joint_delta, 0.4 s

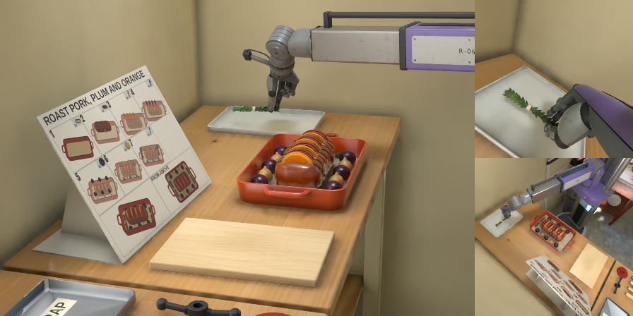R joints 1 86 209 -34 -68 82, 818 -105 67, 15 6 -99, 31 -95 -1, 11, tips 15 34 122, 23 61 123, 6 60 123, -8 28 65, -17 31 56. Torso joints 672. Base. Camera -222 1684 648, 51 -79 -33, -84 -54 -2

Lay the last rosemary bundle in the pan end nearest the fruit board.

R416522438506409518489t500513495i499495499m500492497r500500499l500500501 B500500500
